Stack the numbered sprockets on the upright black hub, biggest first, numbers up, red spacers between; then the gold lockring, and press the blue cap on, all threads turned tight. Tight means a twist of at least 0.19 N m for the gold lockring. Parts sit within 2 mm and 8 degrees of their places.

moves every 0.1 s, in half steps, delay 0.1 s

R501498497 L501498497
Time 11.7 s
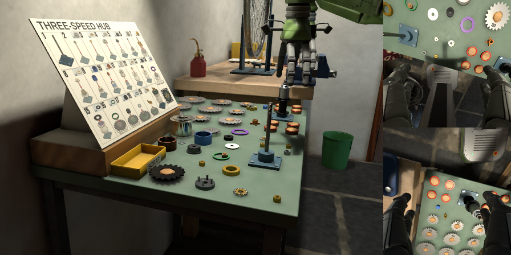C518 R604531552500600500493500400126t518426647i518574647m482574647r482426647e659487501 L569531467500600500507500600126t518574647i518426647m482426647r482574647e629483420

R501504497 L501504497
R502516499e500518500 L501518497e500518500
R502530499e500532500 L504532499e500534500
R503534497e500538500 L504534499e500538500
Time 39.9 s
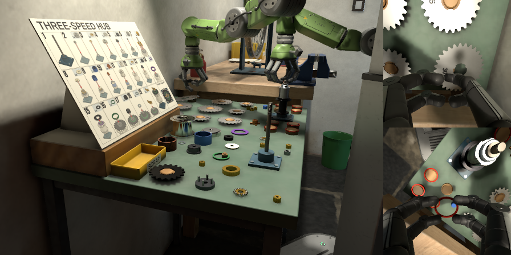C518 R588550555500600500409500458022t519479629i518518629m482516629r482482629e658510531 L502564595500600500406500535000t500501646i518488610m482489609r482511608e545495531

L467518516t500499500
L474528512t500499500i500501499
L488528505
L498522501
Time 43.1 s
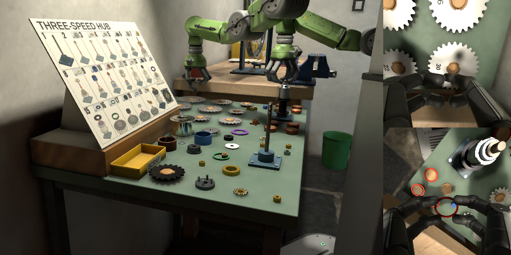C518 R588550555500600500409500458022t519479629i518518629m482516629r482482629e658510531 L506563594500600500407500536000t500500647i518489608m482489609r482511608e548498529

Lt506529507i500485527m500485527r500515527
Lt511552505i500459538m500459538r500541538
Lt512560498i500443529m500443529r500557529
Lt511546494i500455513m500455513r500545514
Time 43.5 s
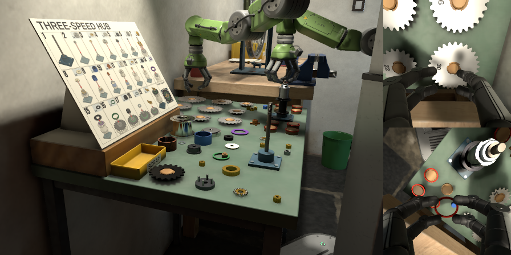C518 R588550555500600500409500458022t519479629i518518629m482516629r482482629e658510531 L506563594500600500407500536056t508537654i518465642m482465642r482535641e548498529

Lt507527493i500475501m500475501
Lt505511496i500489498m500489498r500511498
L502498499r500505499
hold
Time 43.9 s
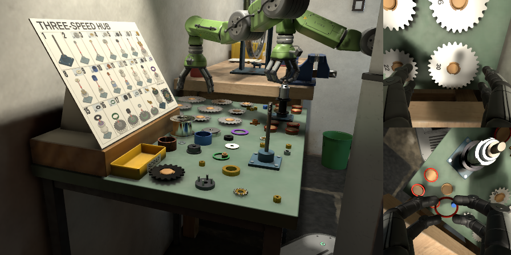C518 R588550555500600500409500458022t519479629i518518629m482516629r482482629e658510531 L506563594500600500407500536126t517573647i518428647m482428647r482571647e548498529

L500488500500510500500i500499500
L496472501500524500500
L491454502500542500500
L489442501500556500500
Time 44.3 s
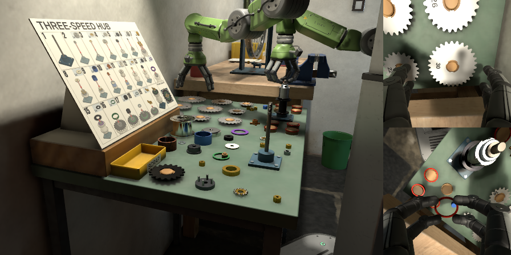C518 R588550555500600500409500458022t519479629i518518629m482516629r482482629e658510531 L506559594500600500411500546126t518574646i518426646m482426646r482574647e548497529

L489444503500558500500
L489458503500550500500
L491498502500532500500
L496540501
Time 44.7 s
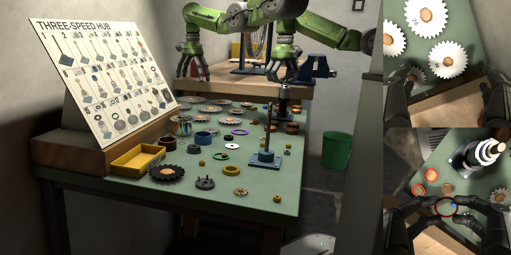C518 R588550555500600500409500458022t519479629i518518629m482516629r482482629e658510531 L503550595500600500435500576126t518574646i518426647m482426646r482574647e546491531

L500564500
L502568499
L502558499
L503544497
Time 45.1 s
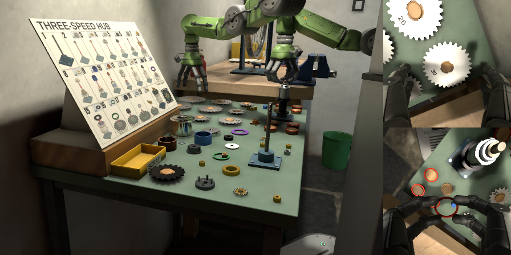C518 R588550555500600500409500458022t519479629i518518629m482516629r482482629e658510531 L503563595501600499437501577126t518574646i518426647m482426646r482574647e545493531

L502522499
L502508499
hold
hold
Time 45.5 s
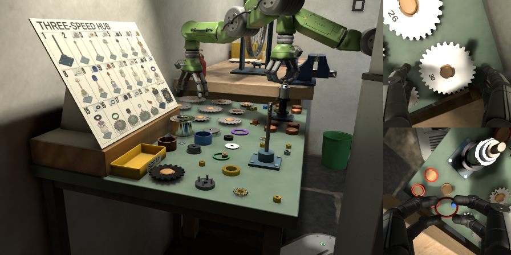C518 R588550555500600500409500458022t519479629i518518629m482516629r482482629e658510531 L503568595500600500436501577126t518574646i518426647m482426646r482574647e545495531

L501508498
L501518496
L501522496
L501518498
hold
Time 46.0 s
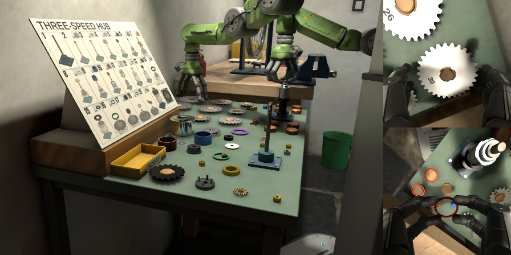C518 R588550555500600500409500458022t519479629i518518629m482516629r482482629e658510531 L503571595500600500437501577126t518574646i518426647m482426646r482574647e545495532

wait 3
Lt500496500i500503500m500503500r500497500
Lt500494500i500505500m500506500r500495500
Lt500494500i500505500
Lt500496500i500504500m500505500r500496500
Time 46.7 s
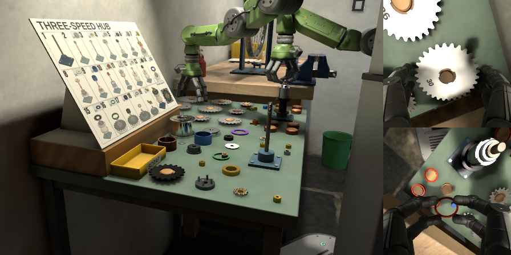C518 R588550555500600500409500458022t519479629i518518629m482516629r482482629e658510531 L502572595500600500436500577123t518569646i518430647m482431647r482570647e544495532

Lt500497500i500504500m500505500r500496500
Li500504500m500505500r500496500
Lt500497500i500504500m500501500r500496500
Lt500501500i500504499m500499500r500501499
Lt500502500i500501500r500501500
Lt500495502i500508502m500511502r500491502
L502500499t500493502i500509502m500513502r500489502
L502502499r500489502
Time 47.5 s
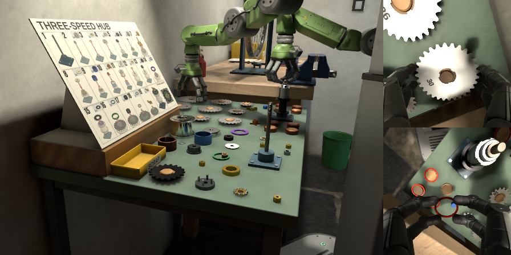C518 R588550555500600500409500458022t519479629i518518629m482516629r482482629e658510531 L502572595500600500436500577114t518566647i518436647m482435647r482566647e544495532

L503506497t500494500i500509501
L503510497500502500500t500494500i500508501m500509501r500491501
L501512496t500494500i500509501m500510501r500490501
Lt500494501i500510501m500512501r500489501
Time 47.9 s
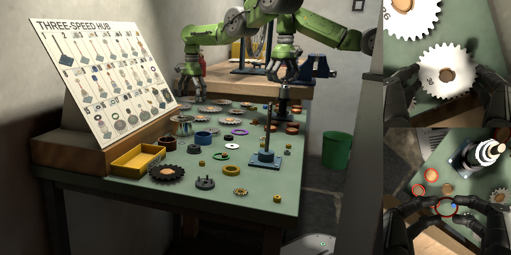C518 R588550555500600500409500458022t519479629i518518629m482516629r482482629e658510531 L502572595500600500437500577102t518560647i518442647m482442647r482559648e544495532

L501512496t500495501i500511501m500513501r500489501
Lt500494501i500513501m500515501r500488501
Lt500494501i500514502m500516502r500486502
Lt500493501i500516502m500518502r500484502
Lt500492501i500518502m500520501r500483501
Lt500491501i500520501m500521501r500481501
Lt500490501i500521501m500523501r500480501
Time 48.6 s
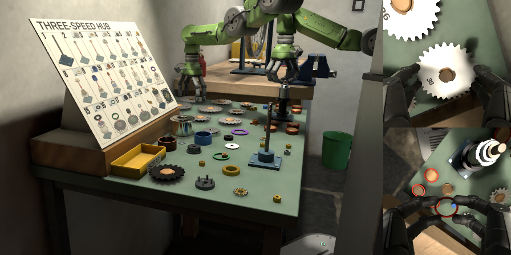C518 R588550555500600500409500458022t519479629i518518629m482516629r482482629e658510531 L503571595500600500437500578098t518556648i518442648m482442648r482557648e544495532

Li500522501
hold
hold
L501516496
L501520496
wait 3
L504508495
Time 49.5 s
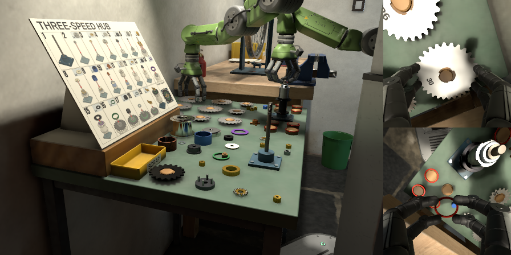C518 R588550555500600500409500458022t519479629i518518629m482516629r482482629e658510531 L502572595500600500437500578097t518556648i518442648m482442648r482557648e544494533

L504498493
L504492495
L503486497
hold
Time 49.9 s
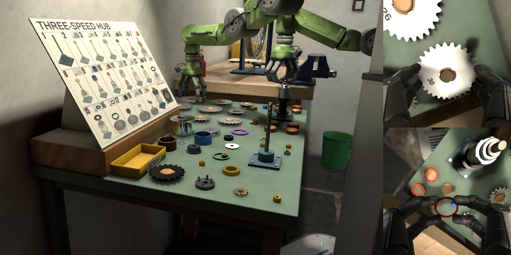C518 R588550555500600499409500458022t519479629i518518629m482516629r482482629e658510531 L503571595500600500437500578097t518557648i518444648m482443648r482558648e545496531

L503490497
hold
hold
L500496500
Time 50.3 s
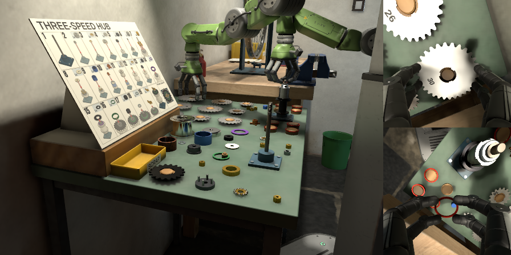C518 R588550555500600500409500458022t519479629i518518629m482516629r482482629e658510531 L503570595500600500437500578097t518557648i518444648m482443648r482558648e545496531

R502490501e500490500 L502488501e499484504
R502476499e500476500 L502474499e499472502
R502464499e500466500 L502462499e499462502
R503468497e498468501 L503466497e499466502
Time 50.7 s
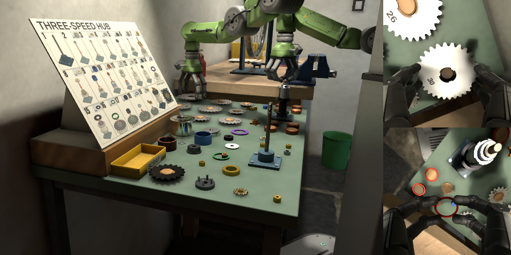C518 R588548555500600500409500458022t519479629i518518629m482516629r482482629e658507531 L503568595500600500437500578097t518557648i518444648m482443648r482558648e545493531

R502482499 L503480497e499480502
hold
hold
L500496500
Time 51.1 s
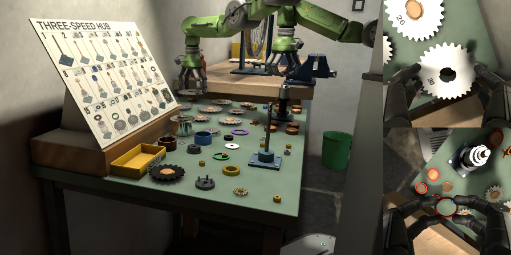C518 R588544555500600500409500458022t519479629i518518629m482516629r482482629e658503531 L503563594500600500437500578097t518557648i518444648m482443648r482558648e545489531

hold
hold
L502484499
L502466499
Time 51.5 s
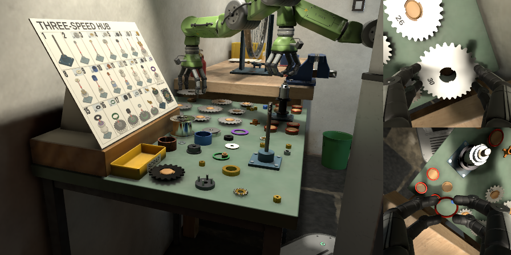C518 R588544555500600500409500458022t519479629i518518629m482516629r482482629e658503531 L503563595500600500437500578097t518557648i518444648m482443648r482558648e545489531

L502450499
L503444497
L507440496
L512440495
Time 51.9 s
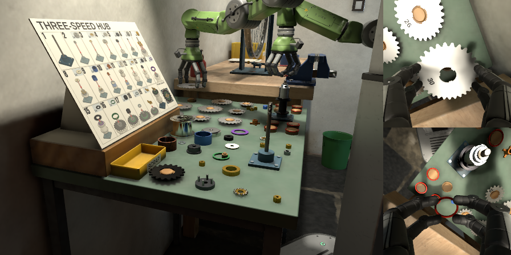C518 R588544555500600500409500458022t519479629i518518629m482516629r482482629e658503531 L503555595500600500437500578097t518557648i518444648m482443648r482558648e546488530

L534460480500504500500
L561482465500510500500
L582502452498514499500
L587508449498516499500
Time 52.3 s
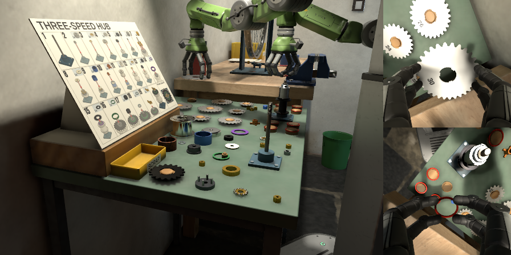C518 R588544555500600499409500458022t519479629i518518629m482516629r482482629e658503531 L509547591500600501440499580097t518557648i518444648m482443648r482558648e551490525

L586514451498516499500
L579514455498516499500
L561510467498512499500
L542506476499508498500
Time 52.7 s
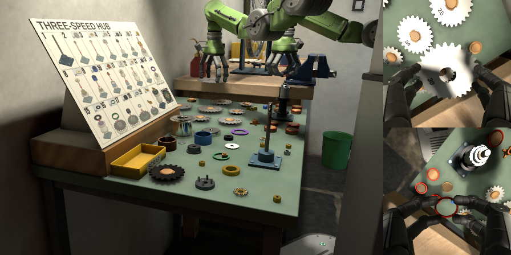C518 R588544555500600500409500458022t519479629i518518629m482516629r482482629e658503531 L526549581499600500449499586097t518557648i518444648m482443648r482558648e562498513

L522504487
L510502494
hold
hold
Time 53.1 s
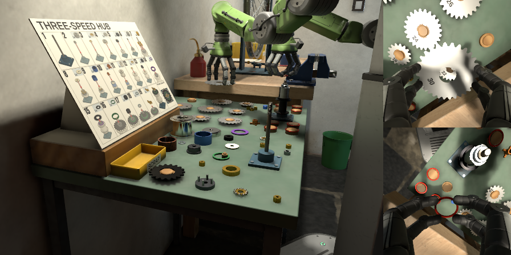C518 R588544555500600500409500458022t519479629i518518629m482516629r482482629e658503531 L532550578500600500452500588097t518557648i518444648m482443648r482558648e565500510

B500500503
B500500514
B500500531
B501501549
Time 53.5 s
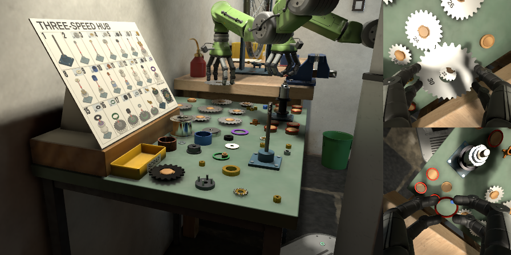C518 R587544554500600500410500457022t519479629i518518629m482516629r482482629e657503532 L531550577500600500451501587097t518557648i518444648m482443648r482558648e564500509

B501501561
B501501566
B501500563
B501500555
